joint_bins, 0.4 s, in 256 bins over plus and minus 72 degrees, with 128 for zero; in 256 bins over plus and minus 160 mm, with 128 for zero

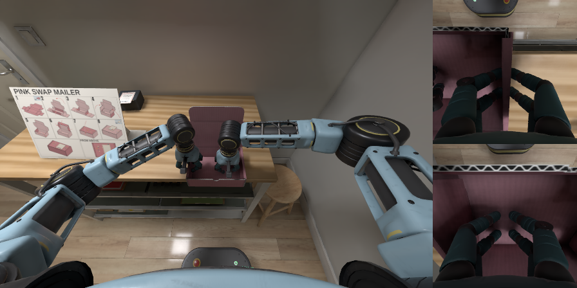R joints 85 24 -102 101 77 -76 -11, 443 -43 20, 10 -1 -100, 0 100 -1, 12, tips 18 -14 132, 19 14 131, -19 14 131, -19 -14 131. L joints 52 32 -62 106 59 -102 -28, 441 103 34, 4 0 -100, 2 100 1, 3, tips 19 11 127, 19 -8 127, -19 -8 127, -19 11 128. Torso joints 712. Base. Head 0 50. Camera 128 0 548, 64 0 -77, 0 -100 0

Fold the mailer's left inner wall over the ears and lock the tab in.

128 128 128 128 128 128 128 73 128 128 127 128 128 128 128 128 128 128 128 128 128 128 128 128 128 128 128 33 128 146 135 128 104 140 128 103 140 128 155 142 128 128 128 128 128 128
